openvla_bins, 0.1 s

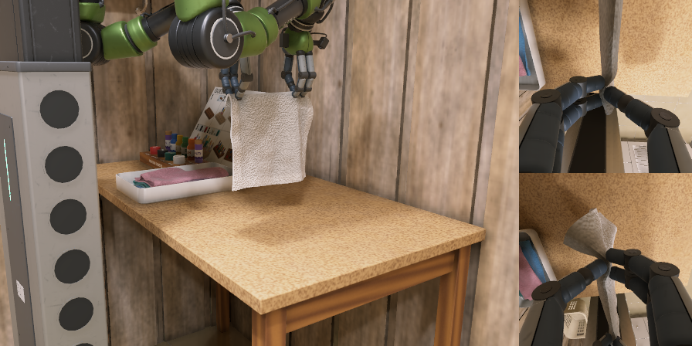R 89 -195 1170, 1 98 21, 52 18 -83, 0, tips 0 -7 142, 12 9 145, -12 10 145. L -49 -175 1088, -1 97 23, 52 20 -83, 0, tips 0 7 141, 12 -9 145, -12 -9 144. Base. Camera 1167, 1 -97 -22

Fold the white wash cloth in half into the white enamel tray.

124 127 125 128 128 128 0 128 128 128 128 128 128 128 128 128 124 128 126 128 128 128 0 128 128 128 128 128 128 128 128 128 128 128 128
